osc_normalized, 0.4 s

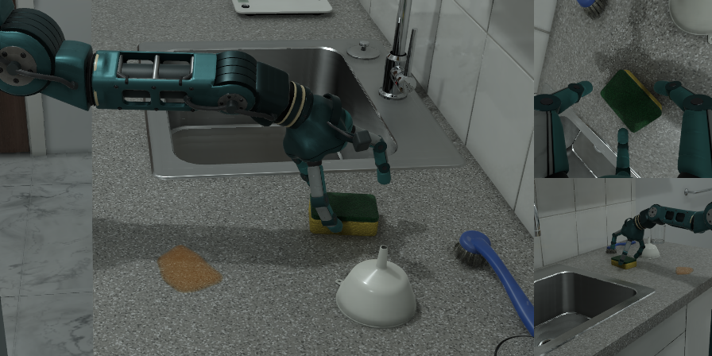R 158 649 49, -1 44 -90, 3 -90 -44, 101, tips 0 -58 152, 51 30 152, -51 30 152. Camera 1184 327 705, -84 17 -51, 17 98 5

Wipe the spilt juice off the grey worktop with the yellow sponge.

[-0.002, 0.057, -0.116, 0.000, 0.000, 0.000, 0.01, 0.000, 0.038, 0.000, -0.079, -0.049, 0.000, 0.078, -0.049, 0.000]
